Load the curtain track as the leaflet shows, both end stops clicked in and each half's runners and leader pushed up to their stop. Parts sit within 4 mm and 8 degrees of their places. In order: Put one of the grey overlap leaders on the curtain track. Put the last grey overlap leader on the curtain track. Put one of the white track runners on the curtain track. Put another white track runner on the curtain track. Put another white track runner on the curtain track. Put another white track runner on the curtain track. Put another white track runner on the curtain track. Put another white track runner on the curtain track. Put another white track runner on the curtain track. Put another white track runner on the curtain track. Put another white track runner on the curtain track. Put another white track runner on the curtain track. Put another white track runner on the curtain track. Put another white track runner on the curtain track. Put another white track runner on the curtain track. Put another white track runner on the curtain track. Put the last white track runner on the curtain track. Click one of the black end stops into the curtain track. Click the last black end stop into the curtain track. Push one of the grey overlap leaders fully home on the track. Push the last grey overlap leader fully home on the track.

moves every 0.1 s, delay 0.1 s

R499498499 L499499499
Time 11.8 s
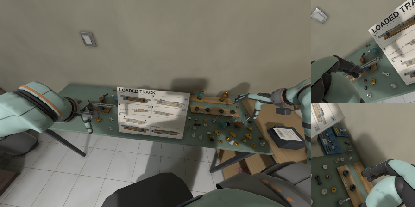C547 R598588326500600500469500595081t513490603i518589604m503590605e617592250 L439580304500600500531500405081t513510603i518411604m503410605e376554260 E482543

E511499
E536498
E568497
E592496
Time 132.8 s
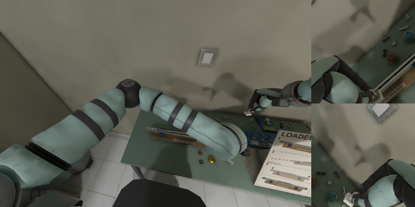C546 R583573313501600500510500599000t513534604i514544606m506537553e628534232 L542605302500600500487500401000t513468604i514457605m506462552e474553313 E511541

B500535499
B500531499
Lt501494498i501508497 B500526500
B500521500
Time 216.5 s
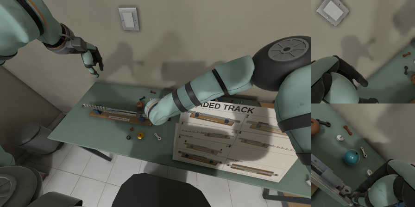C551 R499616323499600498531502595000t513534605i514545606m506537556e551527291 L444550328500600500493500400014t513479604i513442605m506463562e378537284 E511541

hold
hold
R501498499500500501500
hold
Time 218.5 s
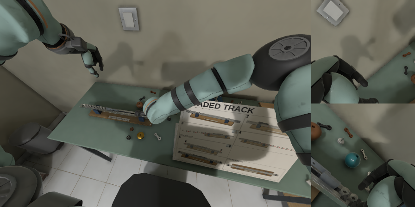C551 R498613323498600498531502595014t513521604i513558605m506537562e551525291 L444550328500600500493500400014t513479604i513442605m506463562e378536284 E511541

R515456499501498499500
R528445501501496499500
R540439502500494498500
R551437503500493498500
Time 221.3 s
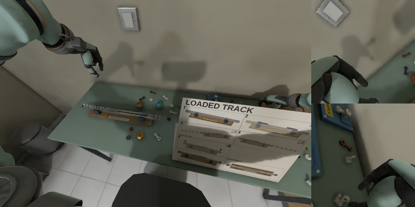C551 R641619335518598509462498593014t513521604i513558605m506537562e623549246 L444550328500600500493500400014t513479604i513442605m506463562e377537284 E511541

hold
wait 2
R498498500
R498497500
hold
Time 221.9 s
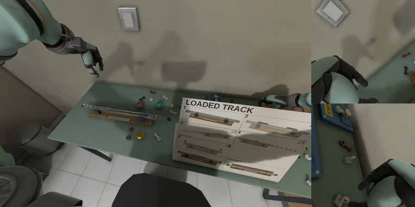C551 R640619336518598509462498593014t513521604i513558605m506537562e623549246 L444550328500600500493500400014t513479604i513442605m506463562e377537284 E511541

R499498499
hold
hold
R500506500t500504500i500495500
R502513501500500499500
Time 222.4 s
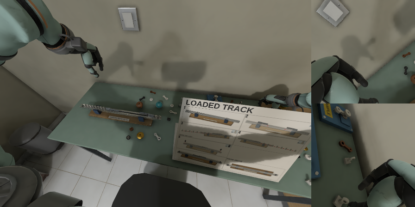C551 R640620336518598509462498593013t513521604i513557606m506537562e623550246 L444550328500600500493500400014t513479604i513442605m506463562e377537284 E511541

R503515501t500504500i500494500
R503513501t500503500i500494500
R501509500t499503500i500494500
R501505499t500503500i501494500
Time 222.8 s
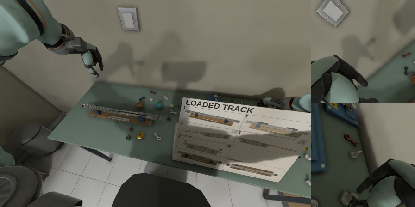C551 R641626337518598509462499593006t513525604i513551606m506537562e622554248 L444550328500600500493500400014t513479604i513442605m506463562e377537284 E511541

R500502500t500503500i501494499
Rt500504500i501494499
Rt500504500
Rt500504500
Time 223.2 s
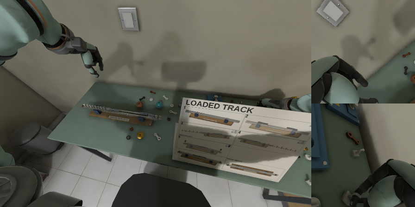C551 R642628337519598509462499593000t513529604i514544605m506537562e622556249 L444550328500600500493500400014t513479604i513442605m506463562e377537284 E511541

Rt500499500i500501500
Rt500503499i500496499
Rt501507497i501492497m500500497
Ri501493497
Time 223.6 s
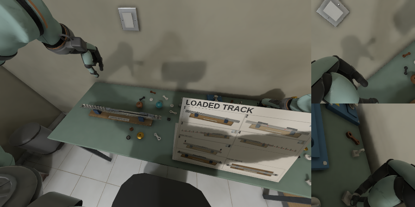C551 R642627337519598509462499593000t513530604i514542605m506537561e622556249 L444550328500600500493500400014t513479604i513442605m506463562e377537284 E511541

R499498498t501508498i501493498
Rm500500497
hold
Ri501493497m500500497
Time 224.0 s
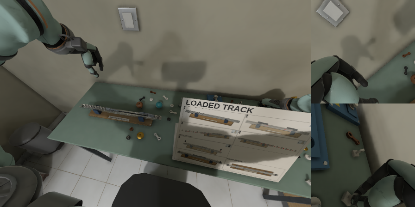C551 R642627337519598509462499593000t513531604i514542605m506537557e622556249 L444550328500600500493500400014t513479604i513442605m506463562e377537284 E511541

hold
Rm500500498
R500495499
R500488499i500497498m500500498
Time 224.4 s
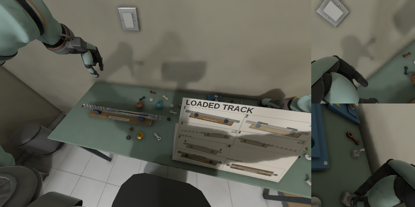C551 R642627337519598509462499593000t512530605i515539604m506537555e622556249 L444550328500600500493500400014t513479604i513442605m506463562e377537284 E511541

R499476499500501500500e502484500
R499462499e502474496
R496449498501502501500m500501499
R489440498501504501500
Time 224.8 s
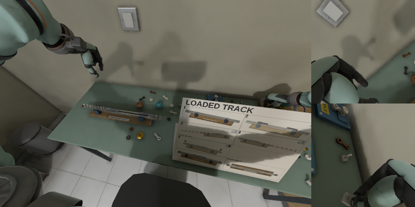C551 R641612337519598509464498593000t512530605i515540604m506537554e623545245 L444550328500600500493500400014t513479604i513442605m506463562e377537284 E511541

R477435497500505502500
R463434495500506502500
R451435494500507502500
R442435494500507502500
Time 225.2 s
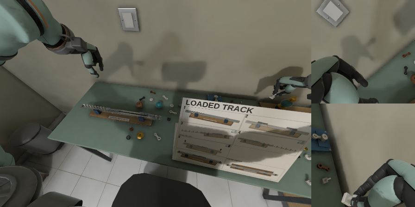C551 R627584335517598508473497596000t512530605i515540604m506538553e624529237 L444550328500600500493500400014t513479604i513442605m506463562e377537284 E511541

R437438493501507503500e494473493
R436445493501506503500e492476500
R436457493500506502500
R436471493500506502500t503509497i500498499
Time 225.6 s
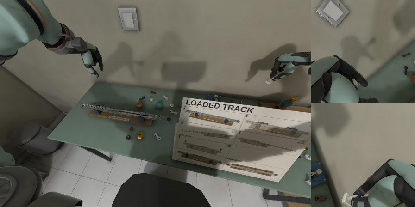C551 R599561332515599508483495598000t512530605i515539604m506538553e621518236 L444550328500600500493500400014t513479604i513442605m506463562e377536284 E511541

R437483493500506503500
R436493492500507503500
R437498492500507502500
R437498493500507502500e477482531
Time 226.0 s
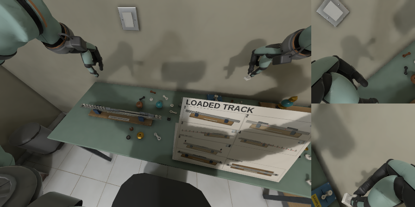C551 R575557330513599507492494600000t512530604i515540604m506538553e617514242 L444550328500600500493500400014t513479604i513442605m506463562e377536284 E511541

R437498493500506503500e471479532
R437499492500506503500
R437499492500507502500
R438498492501507502500
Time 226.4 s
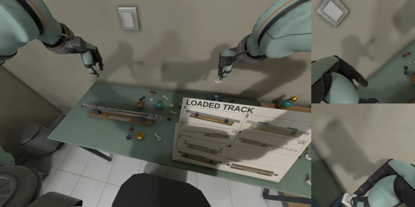C551 R548557327511599506502494600000t512530604i515540604m506538553e605505256 L444550328500600500493500400014t513479604i513442605m506463562e377536284 E511541

R438502492501507503500
R438510492500507503500
R442522493500507503500
R449536494500506502500
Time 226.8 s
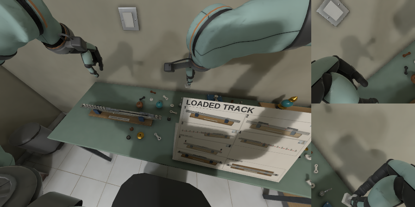C551 R520561324509599505513493599000t512530604i514540604m506538553e583497269 L444550328500600500493500400014t513479604i513442605m506463562e378536284 E511541

R461550495500506502500
R475560496501506503500t503509497
R488565497501507503500
R497566498500507503500
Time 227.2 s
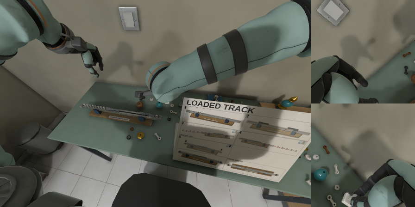C551 R505584322508600505523493597000t513530604i514540604m506538553e561503280 L444550328500600500493500400014t513479604i513442605m506463562e378536284 E511541

R500562498500506502500
R501554498500505502500
R501542498500504502500
R501527499500503501500
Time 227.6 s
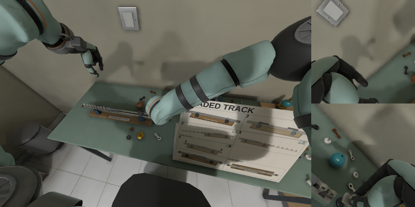C551 R504613322505600504533495594000t513530604i514540604m506538553e551522290 L444550328500600500493500400014t513479604i513442605m506463562e378536284 E511541

R501513499
R501504498
hold
hold
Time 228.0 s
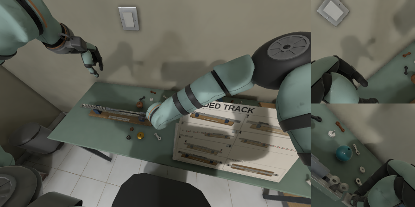C551 R504616322505600504534495594000t513530604i514540605m506538553e550525291 L444550328500600500493500400014t513479604i513442605m506463562e378536284 E511541

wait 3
R502498500
hold
hold
R501499498
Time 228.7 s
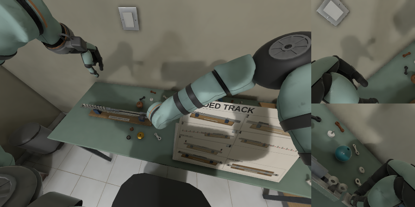C551 R504616322505600504534495594000t513530604i514540605m506538553e551525291 L444550328500600500493500400014t513479604i513442605m506463562e378536284 E511541

hold
hold
R501498499500500502500
R501498499500500504500
R500499499499500506500
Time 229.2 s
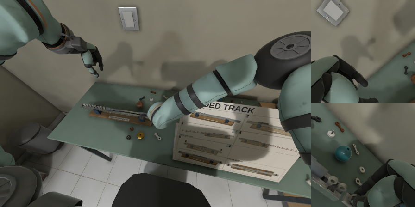C551 R505616322502600504534496594000t513530604i514540605m506538553e552525291 L444550328500600500493500400014t513479604i513442605m506463562e378536284 E511541

R500499499498499508500
R501498500498499507500
R502498500499500504500
R501499499500500502500
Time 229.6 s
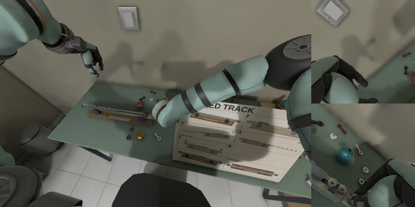C551 R504616322493600501534501594000t513530604i514541605m506538553e557526291 L444550328500600500493500400014t513479604i513442605m506463562e378536284 E511541

hold
hold
hold
R500498499500500501500
R500498499501500502500
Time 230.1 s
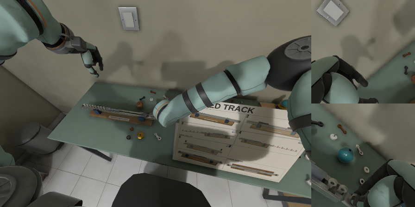C551 R504616322492600501533502594000t513530604i514541605m506538553e558527291 L444550328500600500493500400014t513479604i513442605m506463562e378536284 E511541

R498499499
R497499499
R495498499
R495498500
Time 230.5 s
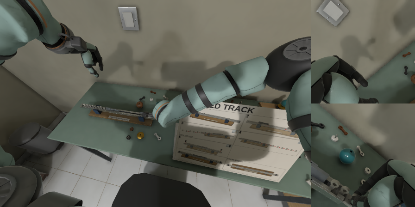C551 R502616322491600502533502594000t513530604i514541605m506538553e557527291 L444550328500600500493500400014t513479604i513442605m506463562e378536284 E511541

R497498500
hold
hold
hold
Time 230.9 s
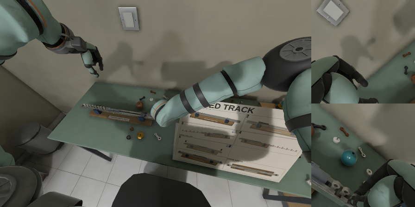C551 R501616323491600502533501594000t513530604i514541605m506538553e557527291 L444550328500600500493500400014t513479604i513442605m506463562e378536284 E511541

R499499499
R497499500500499501500
R495498500
R494498500
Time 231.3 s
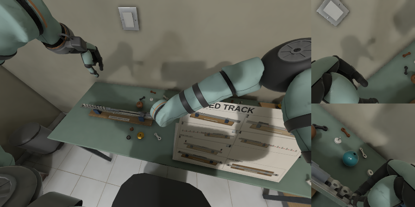C551 R500616323490599502533502595000t513530604i514541605m506538553e556528291 L444550328500600500493500400014t513479604i513442605m506463562e378536284 E511541

R495498500
R496498500
hold
R500498499501500500500
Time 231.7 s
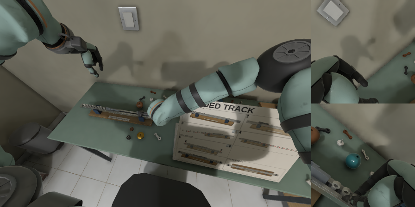C551 R498616323490599502533502595000t513530604i514541605m506538553e554528291 L444550328500600500493500400014t513479604i513442605m506463562e378536284 E511541

hold
hold
Rt502507498i501498499
Rt501502500i500499500
Rt500499500i500501500
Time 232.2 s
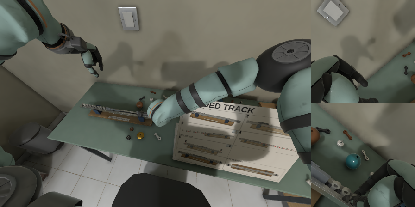C551 R498616323490599502533501595000t513530604i515541605m506538553e554528291 L444550328500600500493500400014t513479604i513442605m506463562e378536284 E511541

Rt500499500
Rt500499500i499503501
Rt500498499i499504501
Rt500495499i498509501m500500501
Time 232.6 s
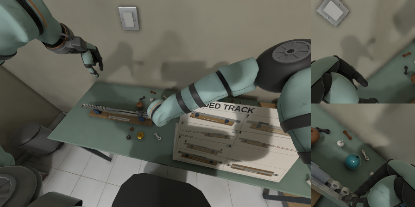C551 R498616323490599502533501595000t513527605i514542605m506538553e554528291 L444550328500600500493500400014t513479604i513442605m506463562e378536284 E511541

Rt500489500i498516500m500499504
Rt500491500m500498506
Rt500496501m500499506
Rt500501500m500500504
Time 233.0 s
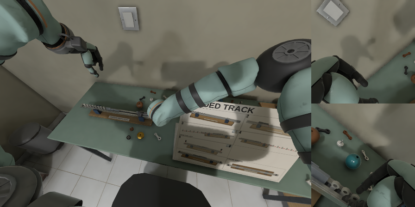C551 R498616323490599502533501595015t513519604i512555606m506536558e554528291 L444550328500600500493500400014t513479604i513442605m506463562e378536284 E511541

Rt500503500
R501497498m499500502
R501490498
R500480499
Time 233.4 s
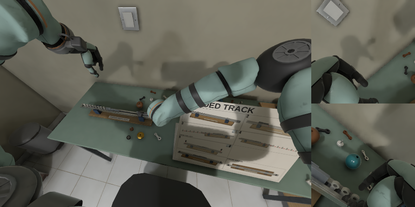C551 R498616323490599502533501595014t513521604i512558605m505536561e555527291 L444550328500600500493500400014t513479604i513442605m506463562e378536284 E511541

R500463499500499500500m500500501
R502446499500497499500i500499500
R507433497500494499500
R515424495500492498500
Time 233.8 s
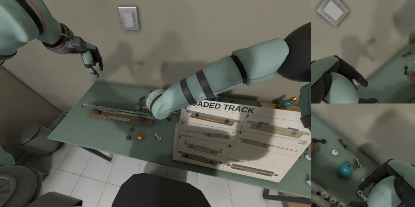C551 R499597323491600502529501596014t513521604i512558605m505536562e561512286 L444550328500600500493500400014t513479604i513442605m506463562e378536284 E511541

R530421493500490497500
R543421490500488497500
R554420487500487497500
R561421486499487497500
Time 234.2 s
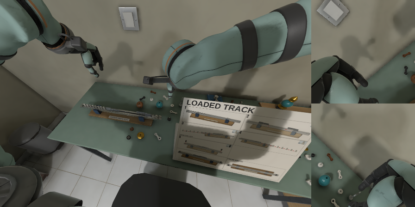C551 R510568321493600502516499599013t513521604i512558605m505536562e577500274 L444550328500600500493500400014t513479604i513442605m506463562e378536284 E511541

R564427486499487497500
R563435486499488497500
R558450487499489497500
R549466489499490497500
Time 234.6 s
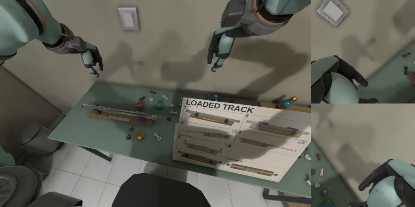C551 R536536315497600501497499600013t513521604i512558605m505536562e602497251 L444550328500600500493500400014t513479604i513442605m506463562e377537284 E511541

R535480492499493498500
R522490495500496498500
R510496498
hold
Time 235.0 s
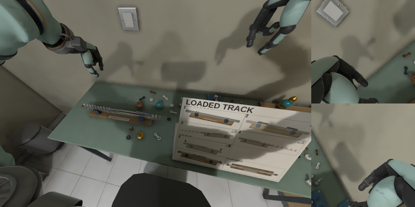C551 R552526312499600500485500599013t513521604i512558605m505536562e610502241 L444550328500600500493500400014t513479604i513442605m506463562e377537284 E511541

R500499499
hold
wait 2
R500499498
hold
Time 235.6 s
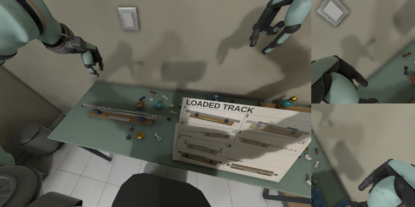C551 R553526311500600500485500599013t513521604i512558605m505536562e611502241 L444550328500600500493500400014t513479604i513442605m506463562e377537284 E511541

hold
B500499500
B500492500
B499479500
B499464500
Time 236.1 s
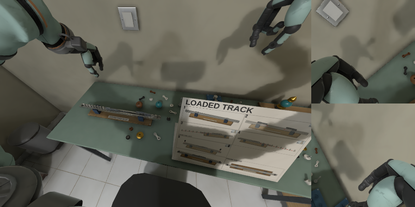C552 R553526311501600500485500599013t513521604i512558605m505536562e614502240 L445551328501600500493500400014t513479604i513442605m506463562e380536284 E511541

B499452499
B498445499
B498444499
B498446499
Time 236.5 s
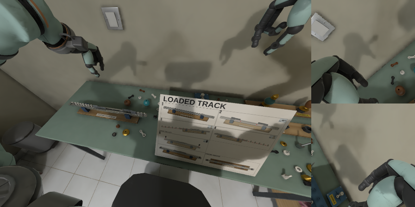C551 R554527311500600500485500599013t513521604i512558605m505536562e608502241 L445550328500600500493500400014t513479604i513442605m506463562e374536285 E511541

B499454500
B499466500
B499480500
hold
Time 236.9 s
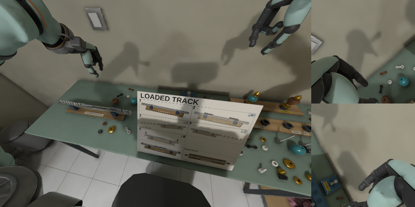C551 R552527312499600500485500599013t513521604i512558605m505536562e608502242 L444550329499600500493500400014t513479604i513442605m506463562e374537285 E511541

hold
hold
R500499499
hold
